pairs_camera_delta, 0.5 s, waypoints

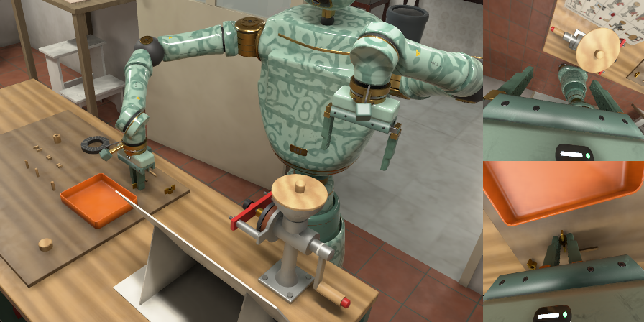R -300 66 1374, -5 82 57, -74 -41 53, 15. L 219 -16 913, -5 82 57, -85 -33 41, 110. Base. Camera 879, 4 -82 -57

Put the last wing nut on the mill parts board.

R: position x=+1 y=+0 z=+0 rotation rx=-0.1 ry=+0.0 rz=-0.3 grip=+21 | L: position x=+0 y=+1 z=+0 | base forward=+0 left=+0 turn_left=+0.1
